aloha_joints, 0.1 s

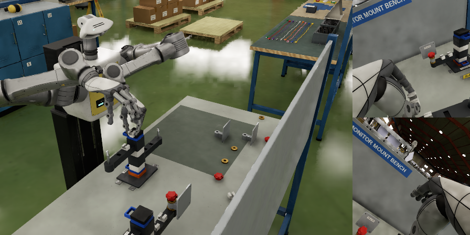R joints 82 106 -54 129 68 -60 57, 585 -409 435, 45 -6 -89, 89 1 45, 104, tips 9 -10 133, 25 112 135, 6 113 135, -11 113 131. L joints 116 16 -78 112 72 -89 135, 472 -244 258, 4 -24 -97, -99 -13 -1, 9, tips 16 -32 134, 17 -68 136, 7 -48 68, -11 -47 60. Torso joints 622. Base. Camera 1174 -1084 940, -45 74 -50, 85 52 1
[2.016, 0.275, -1.361, 1.958, 1.260, -1.556, 2.360, 0.09, 0.016, -0.032, 0.134, 0.017, -0.068, 0.136, 0.007, -0.048, 0.068, -0.011, -0.047, 0.060, 1.424, 1.848, -0.942, 2.249, 1.190, -1.041, 0.994, 1.00, 0.009, -0.010, 0.133, 0.025, 0.112, 0.135, 0.006, 0.113, 0.135, -0.011, 0.113, 0.131, 0.622, 0.000, 0.000, 0.000]

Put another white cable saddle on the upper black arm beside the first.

[2.021, 0.168, -1.375, 1.883, 1.216, -1.525, 2.351, 0.00, 0.028, -0.060, 0.123, 0.022, -0.040, 0.124, 0.007, -0.048, 0.069, -0.011, -0.046, 0.061, 1.424, 1.846, -0.942, 2.249, 1.190, -1.041, 0.994, 1.00, 0.009, -0.010, 0.133, 0.025, 0.112, 0.135, 0.007, 0.113, 0.135, -0.011, 0.113, 0.131, 0.622, 0.000, 0.000, 0.000]
